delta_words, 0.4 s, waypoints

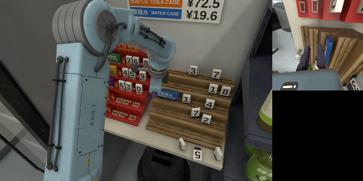R 23 519 540, -14 99 0, 16 3 99, 20. Base. Camera 678, -7 69 72, 99 11 0

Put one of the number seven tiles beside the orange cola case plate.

R right 152 down 18 near 61 tipnear 1 ccw 9 tipright 7 B500500500
